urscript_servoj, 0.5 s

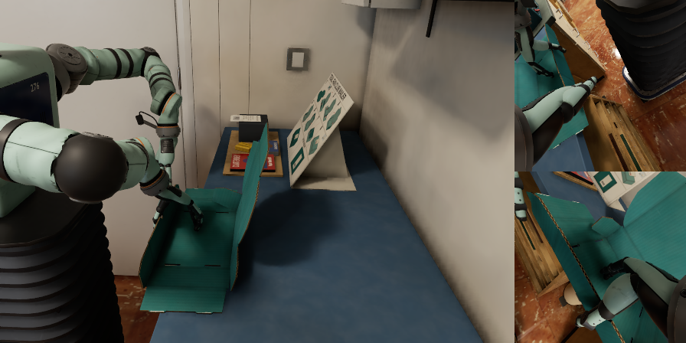R joints 86 35 -94 119 67 -85 120, 383 0 881, -11 -4 -99, 94 32 -12, 80, tips 13 -6 103, 18 88 105, 3 85 106. L joints 55 79 -66 136 98 -78 14, 307 232 902, -9 40 -91, -19 89 41, 25, tips 47 -87 63, 22 -120 82, 4 -128 86. Torso joints 267. Base. Camera 578 -764 1382, -1 91 -42, 100 2 2
servoj([1.4970, 0.6075, -1.6456, 2.0702, 1.1760, -1.4908, 2.0978]) # right
rq_move(2) # right
set_thumb([0.013, -0.006, 0.103]) # right
set_index([0.018, 0.088, 0.105]) # right
set_middle([0.003, 0.085, 0.106]) # right
servoj([0.9610, 1.3709, -1.1451, 2.3670, 1.7149, -1.3534, 0.2446]) # left
rq_move(177) # left
set_thumb([0.047, -0.087, 0.063]) # left
set_index([0.022, -0.120, 0.082]) # left
set_middle([0.004, -0.128, 0.086]) # left
set_torso([0.267])
set_base([0.000, 0.000, 0.0000])

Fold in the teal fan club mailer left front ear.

servoj([1.4836, 0.6083, -1.6466, 2.0320, 1.1992, -1.4403, 2.0302]) # right
rq_move(1) # right
set_thumb([0.013, -0.010, 0.103]) # right
set_index([0.018, 0.089, 0.104]) # right
set_middle([0.002, 0.104, 0.102]) # right
servoj([0.9746, 1.3620, -1.1500, 2.3536, 1.7204, -1.3697, 0.2667]) # left
set_middle([0.004, -0.129, 0.086]) # left
set_base([0.000, 0.000, 0.0004])
